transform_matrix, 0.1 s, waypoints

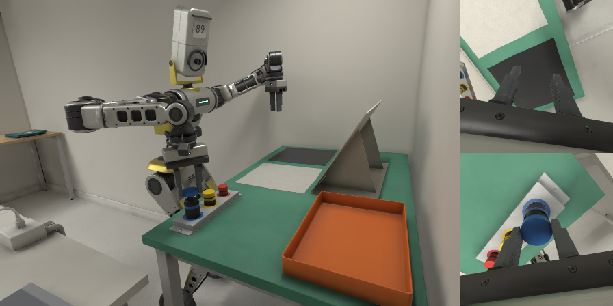R 322 -461 99, 1 0 -100, -67 -74 0, 42. L 400 140 251, 0 0 -100, -71 71 0, 45. Base. Camera 718 -999 366, -43 87 -25, 90 43 -7
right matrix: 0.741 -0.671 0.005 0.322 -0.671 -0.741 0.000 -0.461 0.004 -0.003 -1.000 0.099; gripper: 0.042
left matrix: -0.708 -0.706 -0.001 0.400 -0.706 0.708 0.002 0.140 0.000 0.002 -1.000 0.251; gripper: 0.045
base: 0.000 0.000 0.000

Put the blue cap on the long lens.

right matrix: 0.740 -0.672 0.006 0.321 -0.672 -0.740 -0.002 -0.459 0.006 -0.003 -1.000 0.082; gripper: 0.032
left matrix: -0.717 -0.697 0.004 0.400 -0.697 0.717 -0.004 0.139 0.000 -0.006 -1.000 0.250
